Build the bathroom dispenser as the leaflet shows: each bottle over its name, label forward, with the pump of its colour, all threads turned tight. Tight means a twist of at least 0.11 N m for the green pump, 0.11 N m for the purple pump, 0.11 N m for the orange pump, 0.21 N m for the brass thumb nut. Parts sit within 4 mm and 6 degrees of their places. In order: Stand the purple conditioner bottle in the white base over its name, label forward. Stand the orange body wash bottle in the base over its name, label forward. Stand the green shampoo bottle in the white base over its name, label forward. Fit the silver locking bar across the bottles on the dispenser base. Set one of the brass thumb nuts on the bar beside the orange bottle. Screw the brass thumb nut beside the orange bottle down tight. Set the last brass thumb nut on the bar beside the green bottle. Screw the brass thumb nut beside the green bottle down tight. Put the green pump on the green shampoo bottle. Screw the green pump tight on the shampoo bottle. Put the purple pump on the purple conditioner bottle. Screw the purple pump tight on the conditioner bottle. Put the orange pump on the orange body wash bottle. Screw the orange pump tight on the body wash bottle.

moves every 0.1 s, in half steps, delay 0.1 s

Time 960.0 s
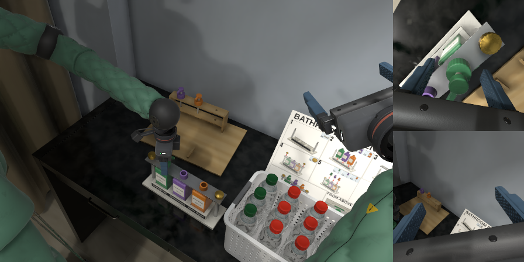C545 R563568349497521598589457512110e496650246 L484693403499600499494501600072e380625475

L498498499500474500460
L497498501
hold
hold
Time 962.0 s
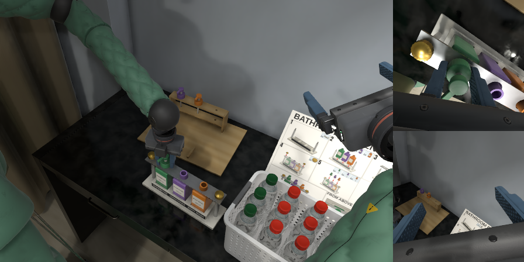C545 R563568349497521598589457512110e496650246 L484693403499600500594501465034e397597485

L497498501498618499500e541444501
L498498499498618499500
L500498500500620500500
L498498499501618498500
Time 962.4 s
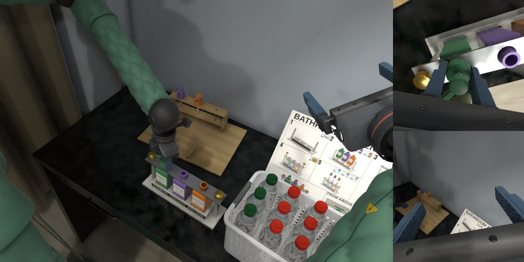C545 R563568349497521598589457512110e496650246 L484693403500600500534500406034e404585486

L498498499498616499500
L498498499498608499500e538452488
L498498499500594500500
L498498499501562498500
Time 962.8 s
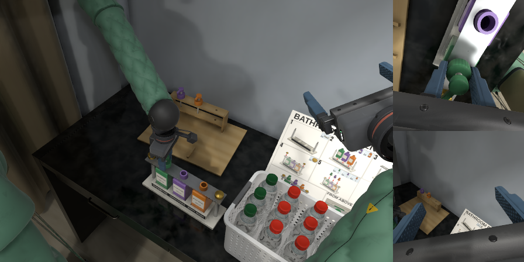C545 R563568349497521598589457512110e496650246 L484693403500600500456500410034e411574485

hold
L498498499498504499500
hold
hold
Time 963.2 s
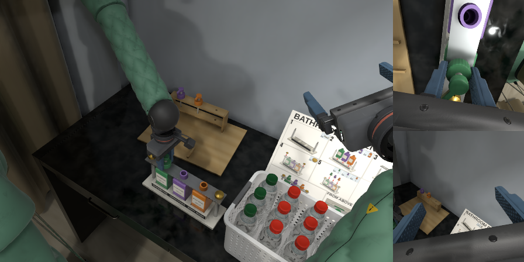C545 R563568349497521598589457512110e496650246 L484693403500600500440500420034e414571484

L498498499500500500538
hold
hold
hold
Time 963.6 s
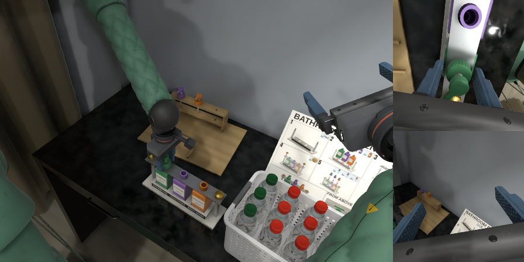C545 R563568349497521598589457512110e496650246 L484693403500600500439500420057e414571484

hold
hold
hold
L498496499500478500500
L498496499500446500500
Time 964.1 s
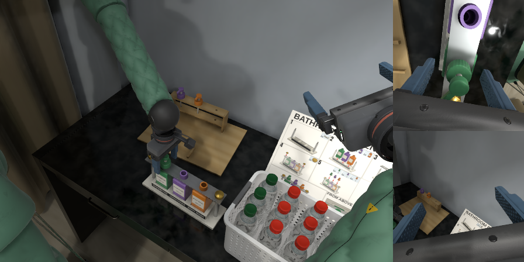C545 R563568349497521598589457512110e496650246 L484693403500600500440500420072e414571484

L497486501500416500500
L496474500500396500500
L496472500501386498500
L496486498501384498500e476546500
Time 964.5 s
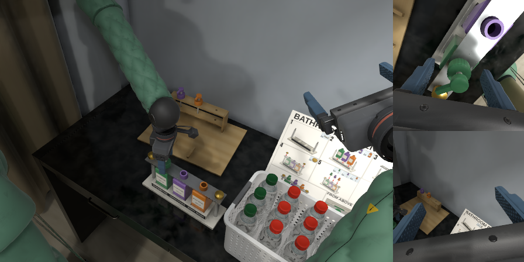C545 R563568349497521598589457512110e496650246 L484690403500600500490500401072e409576486

L498496499500384500500
L498498499500384500500
L497498501500384500500
L496498498500386500500
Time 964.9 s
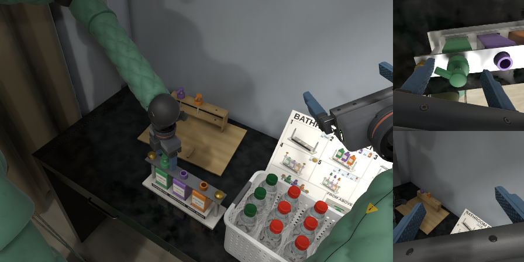C545 R563568349497521598589457512110e496650246 L484689403500600500568500426072e402587487

L496498500500384500500e474556489
L496498500500382500500
L498498499500386500500
L498500499500386500500
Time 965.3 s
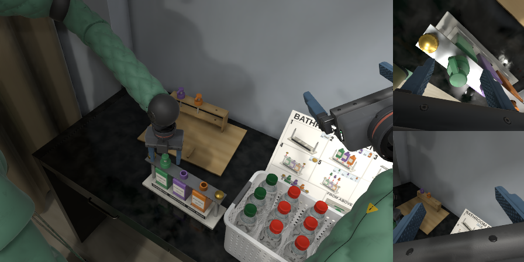C545 R563568349497521598589457512110e496650246 L484689403500600500600500501072e395598485

L498498499502384501500e477558479
L498498499502382501500
L498498499500384500500
L496498500500384500500
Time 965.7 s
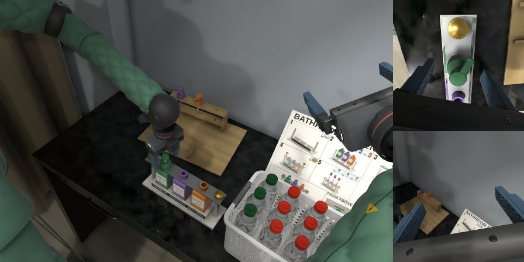C545 R563568349497521598589457512110e496650246 L484689403499600500566500575072e388611482

L496498500501384498500e474560469
L498498499501384498500
L498498499500384500500
L498498499500384500500e478562455
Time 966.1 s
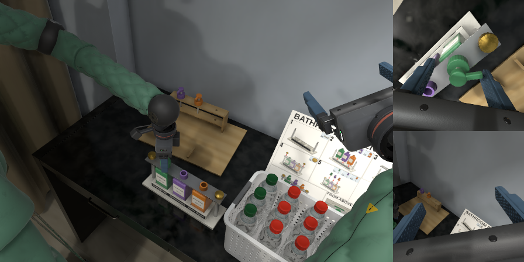C545 R563568349497521598589457512110e496650246 L484689403500600500488500599072e381624476

L498498499500386500500
L498498499501386498500
L496498498502384501500e479564443
L496498498502384501500
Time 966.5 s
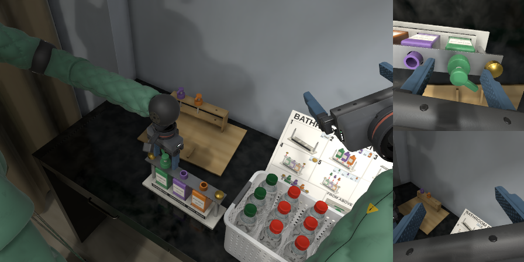C545 R563568349497521598589457512110e496650246 L484689403500600499418500558072e374638466

L498498499500394500500
L498498499501412498500e489544447
L497506501503444499500
L497520501
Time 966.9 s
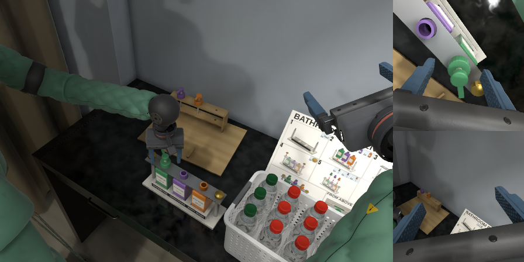C545 R563568349497521598589457512110e496650246 L484689403500600499401500485072e369650454

L497522501500496500500
L496512498500500500460
L496502498501500498460
L498498499501500498460
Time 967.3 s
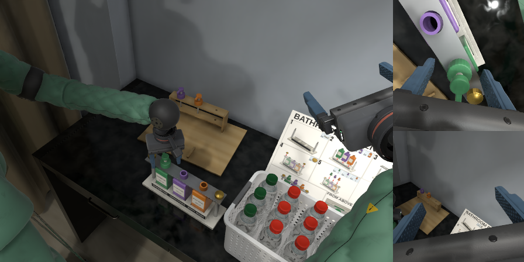C545 R563568349497521598589457512110e496650246 L484693403500600500403500474071e368652451

L497498501500500500460
L497498501500500500490
L497498501500500500490
L497498501500502500490
L498498499500522500500
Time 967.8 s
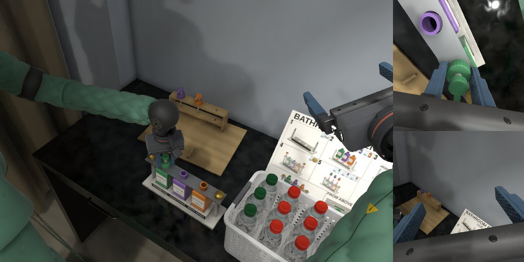C545 R563568349497521598589457512110e496650246 L484693403500600500403500474034e368652451

L498498499500550500500
L498498499500578500500e528454550
L497498501500598500500
L497498501500610500500
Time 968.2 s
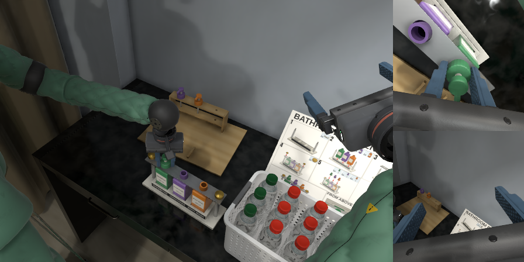C545 R563568349497521598589457512110e496650246 L484693403500600500400500506034e370647457

L498498499500614500500e537436554
L498498499500610500500
L498498499500610500500
L498498499500610500500e539438539
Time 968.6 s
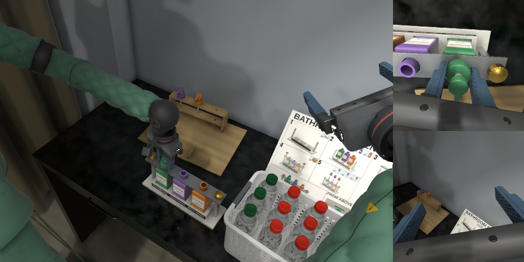C545 R563568349497521598589457512110e496650246 L484693403500600500435500576034e376634469

L498498499500612500500
L498498499500612500500
L498498499500612500500e540440529
L498498499500612500500
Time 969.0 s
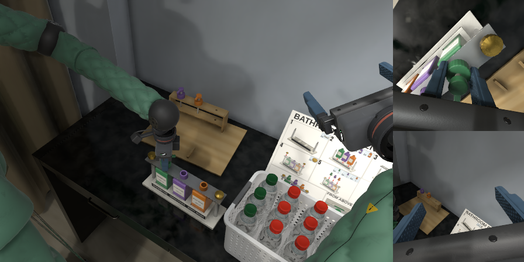C545 R563568349497521598589457512110e496650246 L484693403500600500510500600034e383622477

L498498499500610500500
L498498499500612500500e540440518
L498498499500610500500
L498498499500610500500
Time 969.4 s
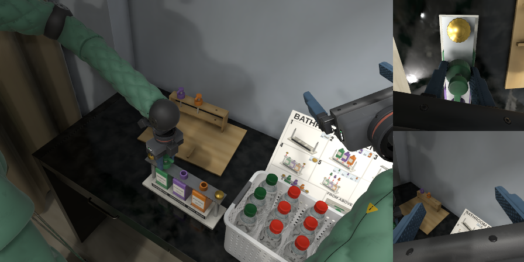C545 R563568349497521598589457512110e496650246 L484693403499600500579501561034e390609482

L498498499501610498500e539444511
L498498499501600498500
L498498499500586500500
L498498499498572499500
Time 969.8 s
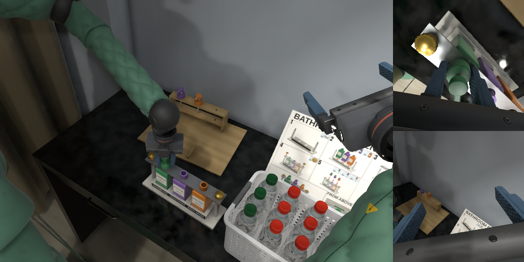C545 R563568349497521598589457512110e496650246 L484693403499600500599501488034e397597485

L498498499499562497500
L498498499499560497500
L498498499500558500500e525470498
L498498499500542500500
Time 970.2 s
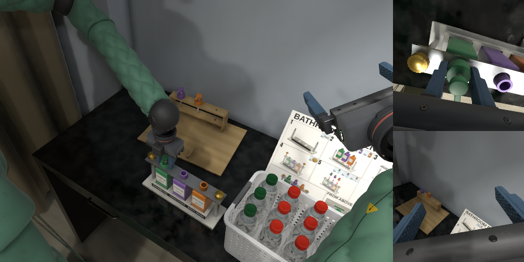C545 R563568349497521598589457512110e496650246 L484693403500600500582500443034e401591485

hold
hold
L497498501501502498500
hold
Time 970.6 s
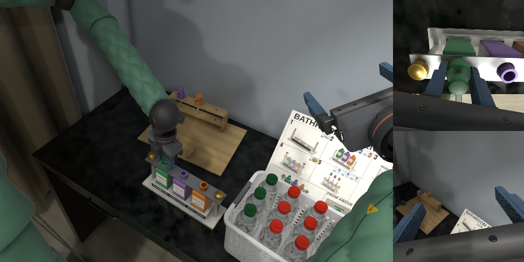C545 R563568349497521598589457512110e496650246 L484693403499600500571501429034e403588485

hold
L498498499500508500500
L498498499500518500500
L498498499501518498500
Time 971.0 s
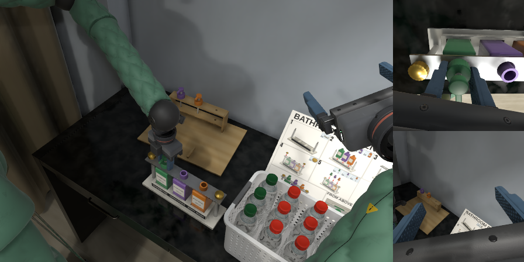C545 R563568349497521598589457512110e496650246 L484693403499600500569501427034e403587485

hold
L498498499498506499500
hold
hold
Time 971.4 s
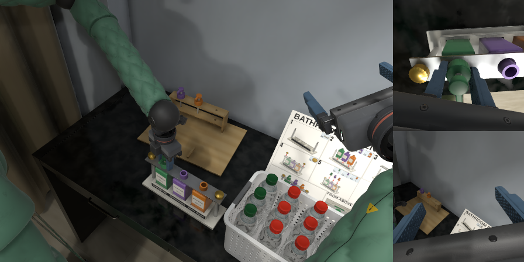C545 R563568349497521598589457512110e496650246 L484693403500600500564501423034e404586485

L498498499501504498518
hold
L498498499500502500500
L497496501
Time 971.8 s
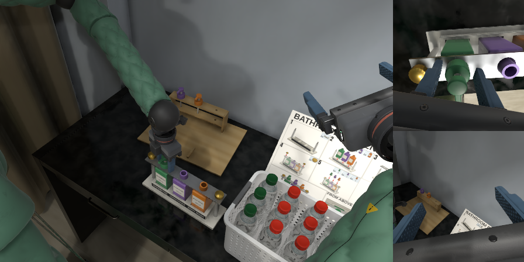C545 R563568349497521598589457512110e496650246 L484694403500600500563500422052e404586485

hold
L497486501
L498470499
L498446499
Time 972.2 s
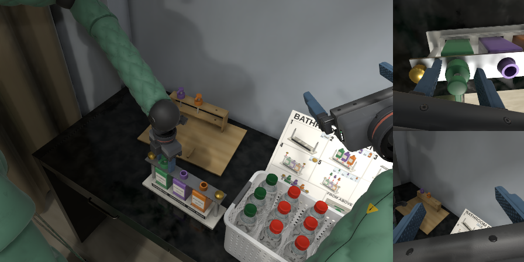C545 R563568349497521598589457512110e496650246 L484693403500600500562501422052e404586486

L497428501
L499426517502490495500
L502432536505478489524e479462523
L506446560504454480500
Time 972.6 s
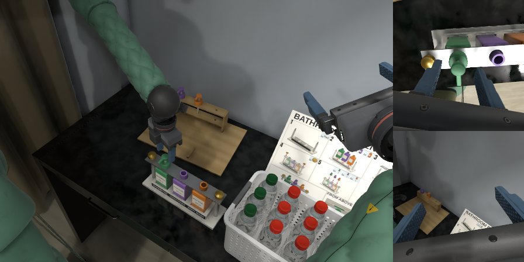C545 R563568349497521598589457512110e496650246 L484680405501600501565500424052e402579489

L513456580507430468500
L512468591504412460500
L513476589499408458500
L513484589491408457500
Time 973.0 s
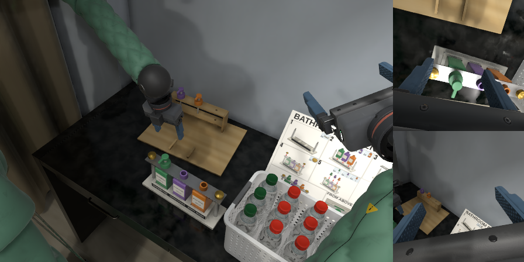C545 R563568349497521598589457512110e496650246 L487670420519598510591486460076e388578496

L513486589485410456500
L511490593479410458500
L510494592473410462500e420568493
L509498594467410466500e431564489
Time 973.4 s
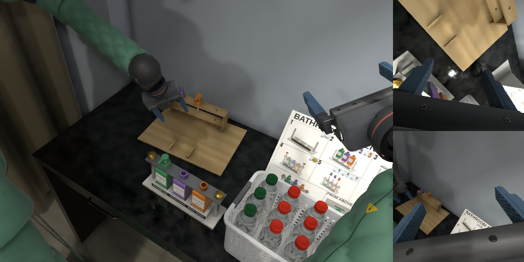C545 R563568349497521598589457512110e496650246 L490668439538590519587458525076e368591499

L509500594461410470500e439562484
L505504592458410477500e453556482
L503506593455408484500e470550480
L501510590453408492500e487544479
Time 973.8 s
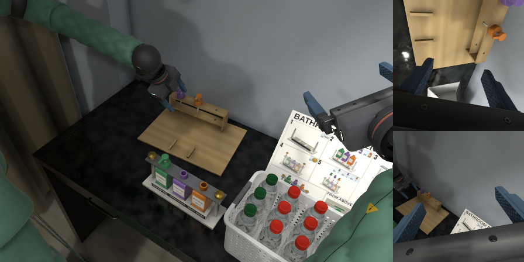C545 R563568349497521598589457512110e496650246 L492668458543588522541459581076e354603496

L501512586455410498500e503538479
L502514584456408505500e520532478
L498516582458408512500e536528479
L497518582461408520500e549524478
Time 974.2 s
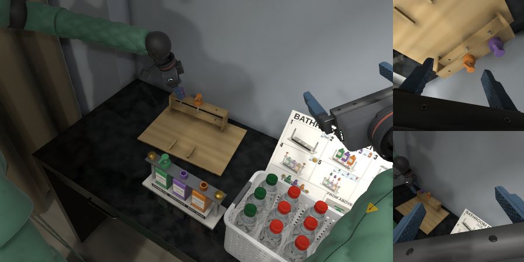C545 R563568349497521598589457512110e496650246 L493671477530594517478490597076e352611492

L496522577465410524500e563520477
L497528575474420524500e566514479
L496536573481434522500e566508479
L498536554491458516500
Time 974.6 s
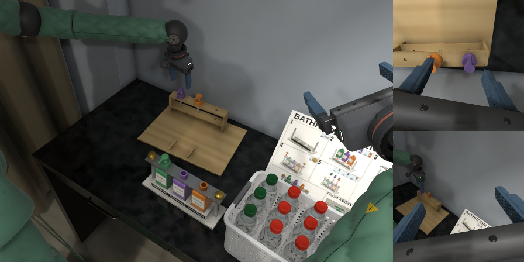C545 R563568349497521598589457512110e496650246 L493677494508600504423504564076e362615488

L498532534497480507500
L496520514501494503500
L496506505
hold
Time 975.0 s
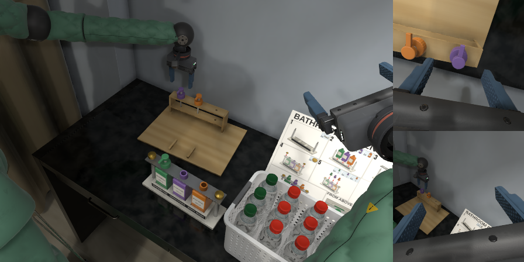C545 R563568349497521598589457512110e496650246 L493684502499600499412500547076e368616486

hold
L498516499500500500476
L498538499
L498556499
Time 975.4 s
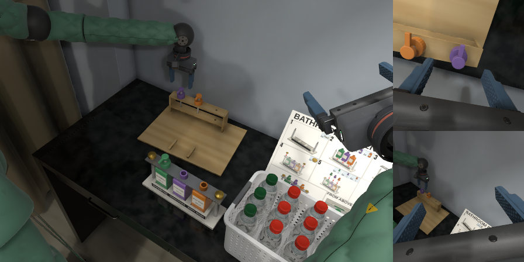C545 R563568349497521598589457512110e496650246 L493685502499600500412499547070e368616485

L498560499
L496550498
L496532500
L496514500
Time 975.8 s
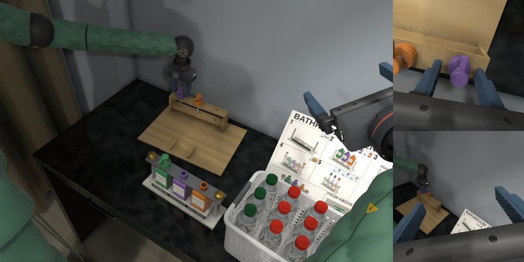C545 R563568349497521598589457512110e496650246 L493697502499600500412499547052e370621482

L498504499
hold
hold
L498496499501500498460
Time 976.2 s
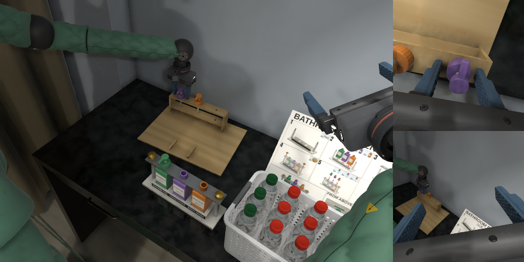C545 R563568349497521598589457512110e496650246 L493699502499600500412499547052e370622481

L498496499501500498460
L496498500500500500460
L496498500500500500460
L496496498500500500490
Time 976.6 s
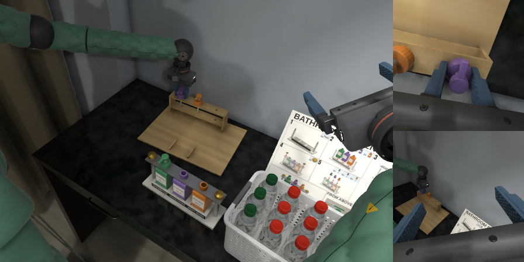C545 R563568349497521598589457512110e496650246 L493699502500600500412500547035e370622481

L498496499500500500490
L498494499500500500490
L497484501
L497466501e509486509
L497440501e506476516
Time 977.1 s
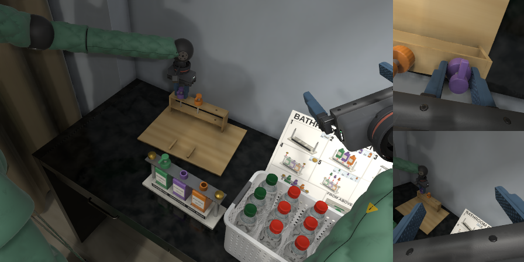C545 R563568349497521598589457512110e496650246 L493698502500600500412499547034e370621481

L496418498e505472518
L497402501e504468519
L497396497e507468518
L499406482e509472515
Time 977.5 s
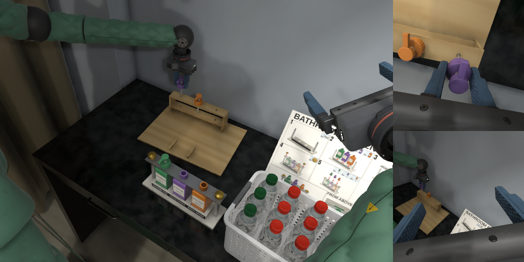C545 R563568349497521598589457512110e496650246 L493683502500600500412500547034e367616486

L499420462
L500434430498502499500
L504438401498504499500
L504452382499504502500
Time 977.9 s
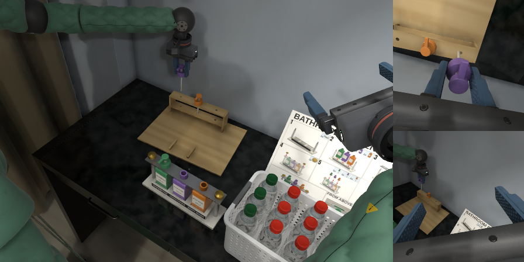C545 R563568349497521598589457512110e496650246 L494666494500600500412500548034e366612489

L504462373499504502500
L505472365e536516479
L505478365500504500500
L505484365
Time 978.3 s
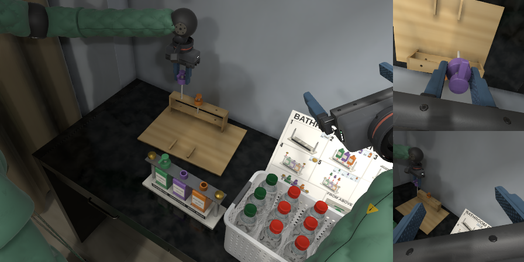C545 R563568349497521598589457512110e496650246 L495658469500600500413500550034e370614486

L504490364497504501500
L505492366497504501500
L506496363500504500500e555526459
L505502366500504500500e558512467
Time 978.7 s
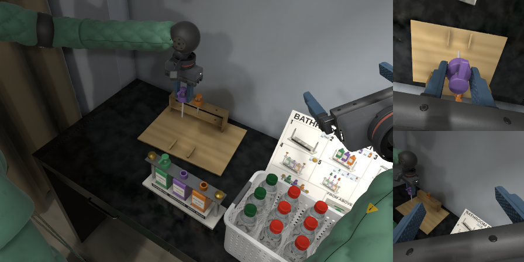C545 R563568349497521598589457512110e496650246 L497656440499600500415500552034e378620479

L505506365e563494476
L504514368498504499500e563502467
L503522375e557520451
L502530392
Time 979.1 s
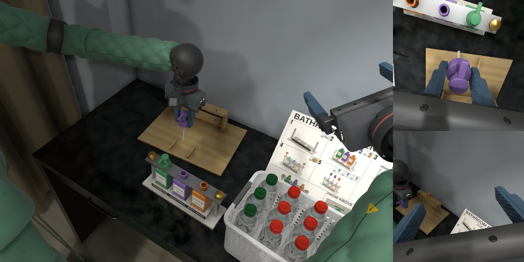C545 R563568349497521598589457512110e496650246 L498658412499600500416499554034e390621473

L502534416500502500500
L499534447
L499528473
L497516492
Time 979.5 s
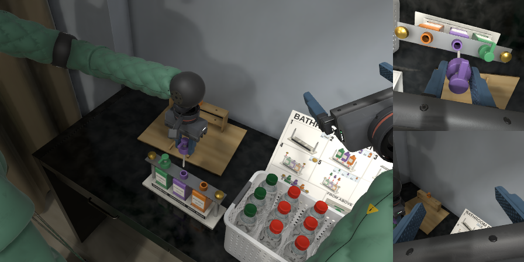C545 R563568349497521598589457512110e496650246 L499665394499600500417499556034e396627464

hold
L497498501
hold
L496500498
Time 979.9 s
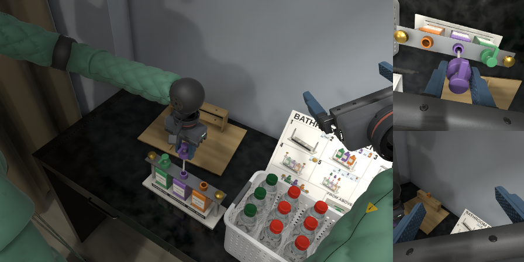C545 R563568349497521598589457512110e496650246 L499667393499600500417500556034e396629463

L498510499
L497524501
L497540501
L496550500
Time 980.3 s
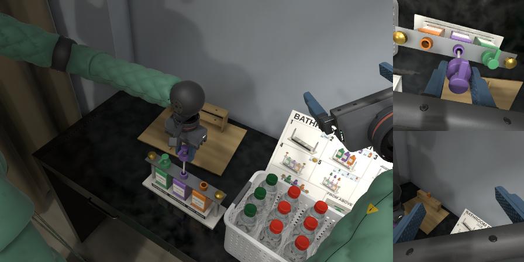C545 R563568349497521598589457512110e496650246 L499670393499600500417499556034e395630462

L496560500e494516489
L497564501501498498500e497516488
L498554499e497514488
L498540499
